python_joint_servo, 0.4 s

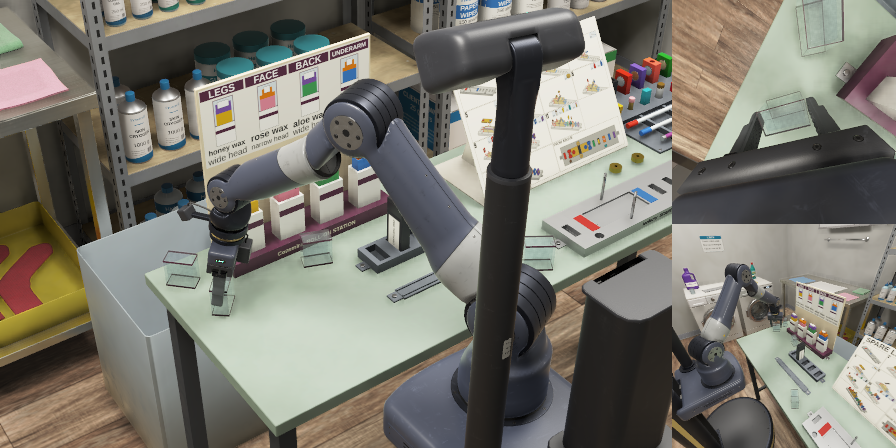R joints -24 50 75 6 47 -29, 562 238 47, 11 13 -99, 76 -65 0, 64. Torso joints 510. Base. Camera -764 875 1245, 67 -45 -59, -57 -82 -2
arm.servo_j([-0.411, 0.870, 1.302, 0.104, 0.815, -0.513])
arm.gripper.move(0.064)
torso.move(0.510)
base.move(0.000, 0.000, 0.000)

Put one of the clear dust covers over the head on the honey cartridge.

arm.servo_j([-0.412, 0.863, 1.303, 0.101, 0.823, -0.506])
arm.gripper.move(0.055)
